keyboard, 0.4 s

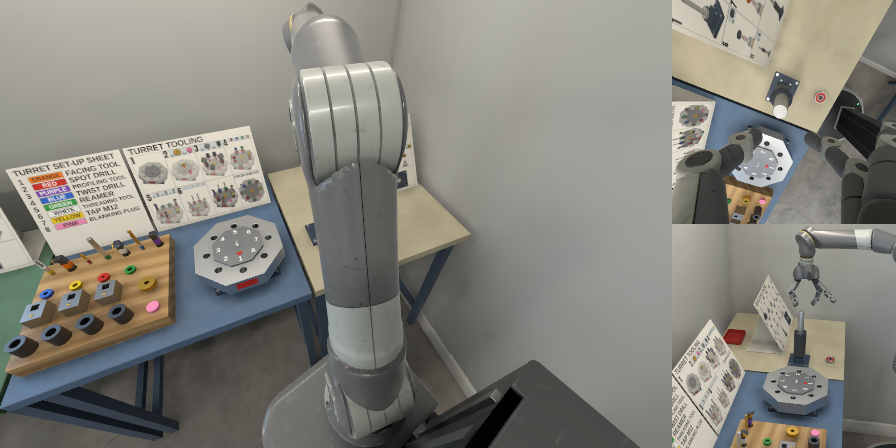R -54 403 637, 0 100 -1, 68 0 -73, 56, tips 0 -41 176, 30 123 158, 0 38 178, -30 122 159. Base. Head -37 46. Camera 1584, 0 72 69, 100 0 0

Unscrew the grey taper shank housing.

> d9 f9 w14 e22 x1
